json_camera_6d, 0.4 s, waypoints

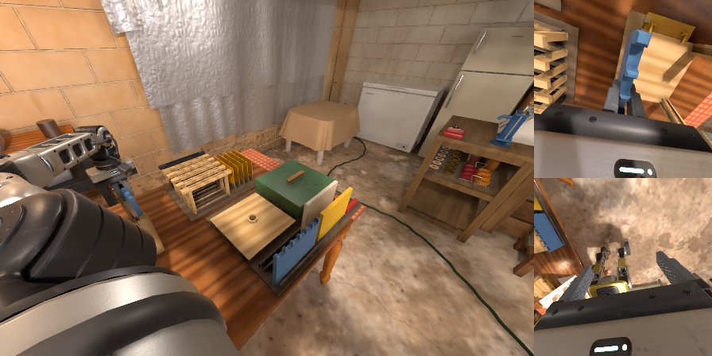R 361 85 46, 0 81 58, 70 42 -58, 110. L -470 59 653, 0 81 58, -65 44 -62, 14. Base. Head 46 35. Camera 646, 0 -81 -58
{"right": {"position": [0.361, 0.085, 0.046], "rotation": [0.718, -0.405, 0.566, 0.696, 0.418, -0.584], "gripper": 0.110}, "left": {"position": [-0.470, 0.059, 0.653], "rotation": [0.756, 0.379, -0.534, -0.655, 0.439, -0.615], "gripper": 0.014}, "base": [0.000, 0.000, 0.000], "head": [0.801, 0.619]}

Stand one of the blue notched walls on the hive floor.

{"right": {"position": [0.362, 0.085, 0.046], "rotation": [0.718, -0.404, 0.567, 0.696, 0.418, -0.584], "gripper": 0.110}, "left": {"position": [-0.470, 0.109, 0.689], "rotation": [0.756, 0.382, -0.531, -0.654, 0.441, -0.615], "gripper": 0.000}, "base": [0.000, 0.000, 0.000], "head": [0.800, 0.619]}
